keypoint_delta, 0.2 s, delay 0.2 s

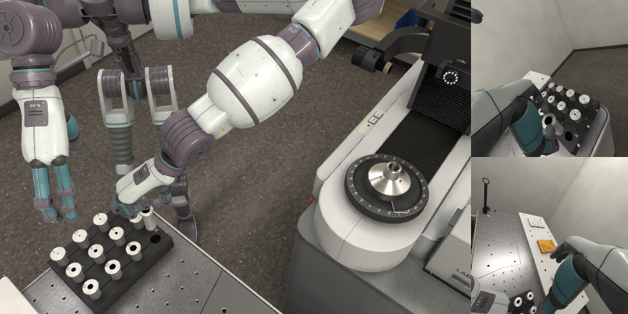R -292 567 440, 0 100 0, 8 0 -100, 119, tips 21 -14 152, 30 130 154, 6 130 155. L -219 802 527, -1 100 0, 92 1 39, 16, tips 24 -32 134, 26 -81 136, 9 -55 80. Camera 954, -1 76 65, 100 1 0

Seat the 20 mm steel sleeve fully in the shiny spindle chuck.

R500500500 L513496508483501491511500500t500485493i503516492m500500500
